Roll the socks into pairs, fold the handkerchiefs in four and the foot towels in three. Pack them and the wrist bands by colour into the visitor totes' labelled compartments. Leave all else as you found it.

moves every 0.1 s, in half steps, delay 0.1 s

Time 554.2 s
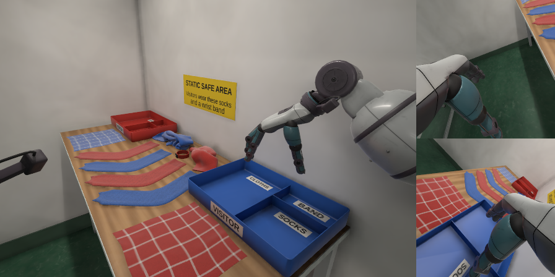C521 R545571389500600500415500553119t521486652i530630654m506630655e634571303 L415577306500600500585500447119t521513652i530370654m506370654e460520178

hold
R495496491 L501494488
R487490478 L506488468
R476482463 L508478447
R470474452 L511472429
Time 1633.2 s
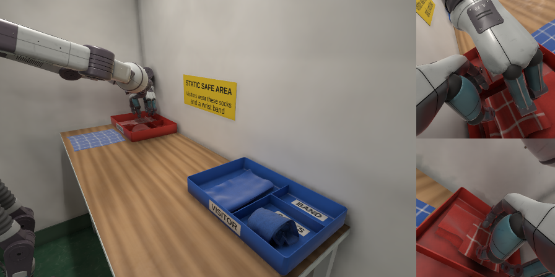C521 R384595609499599513441489580047t521524653i530592655m506592655e394513476 L400596621488599504442489581047t521475653i530408655m506408655e307524579

L500498502
R500498500
hold
R502498498 L500498498
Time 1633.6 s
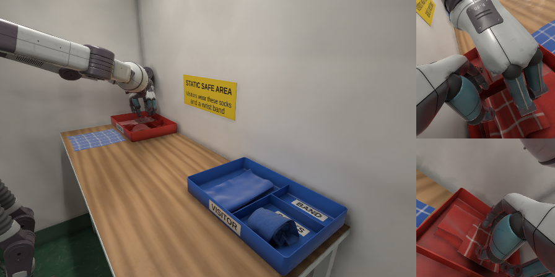C521 R384595609499599513441489580047t521524653i530592655m506592655e394513476 L400596621488599504442489581047t521475653i530408655m506408655e307523579

R501490492500502500500e513484492 L501488494502498500500
R500480484 L503476492506494503500
R501464474504504502500 L506460487509492505500e472500517
R502460466504506502500 L506452481511490507500e472496519
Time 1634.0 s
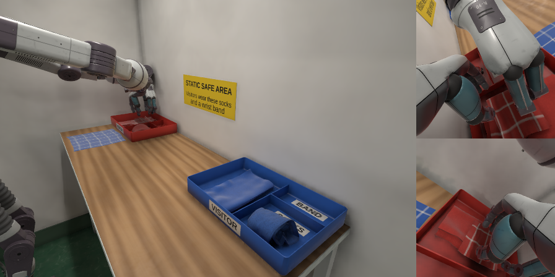C521 R384591606499599514442488581047t521524653i530592655m506592655e399509472 L401591620486599508440485578047t521475653i530408655m506408655e303524581

R503456462503506504500 L507448479511488507500e472498519
R501454462505504505500 L509446479511488507500
R503458462505504505500 L506450483511488507500
R502458466503504504500 L508450483511490507500
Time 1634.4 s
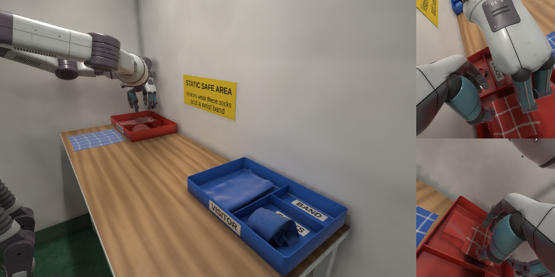C521 R384582598497598518446484583047t521524653i530592655m506592655e408503461 L402580615479597515435475571047t521475653i530408655m506408655e298523584

R503464474502504504500 L506458487509492505500
R500476482e517478480 L503474490505494505500
R499490492500502502500 L500490496
hold
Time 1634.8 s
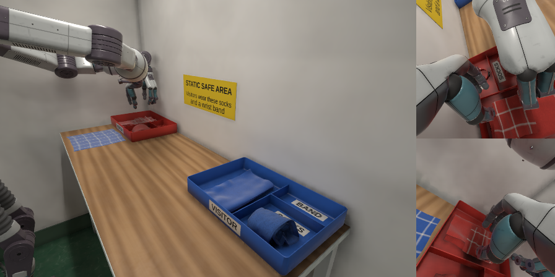C521 R384576594496598519448482584047t521524653i530592655m506592655e412498456 L402574613475595519432469567047t521475653i530408655m506408655e298522585

R502500502500500500500
hold
hold
R500500498 L500500500502500500500
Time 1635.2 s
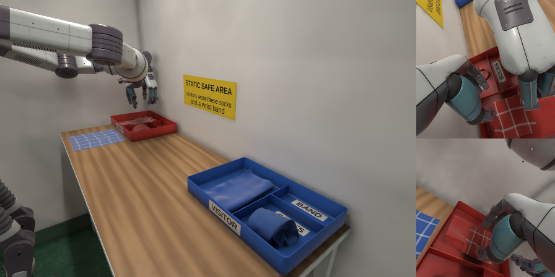C521 R385576595496598519448482584047t521524653i530592655m506592655e412498456 L402574614475595519432469567047t521475653i530408655m506408655e298522585

L500500500
R502500500
R502500500
hold
